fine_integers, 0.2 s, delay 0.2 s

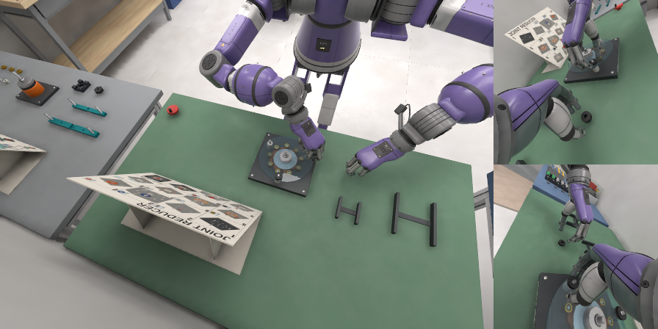R 456 61 56, 0 0 -100, 50 87 0, 29, tips 15 22 124, 24 65 125, 6 67 124, -10 40 65. L 459 226 44, 0 0 -100, -64 77 0, 35, tips 15 -22 124, 24 -72 125, 6 -71 125, -10 -40 66. Base. Camera 877 59 696, -42 -24 -88, -36 93 -8
45602,6110,5619,8082,30346,-14,2911,1531,2227,12387,2351,6545,12504,611,6730,12442,-1027,4002,6544,45947,22556,4410,10686,-29504,32,3486,1466,-2183,12443,2390,-7191,12546,586,-7145,12528,-990,-4019,6597,0,0,0

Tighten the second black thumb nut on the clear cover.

45606,6082,5572,8086,30346,-20,2285,1529,2722,12438,2365,6625,12542,611,6300,12488,-1028,4006,6653,45949,22537,4414,10685,-29504,30,3507,1486,-2215,12447,2387,-7195,12544,583,-7149,12525,-992,-4018,6605,-2,16,3
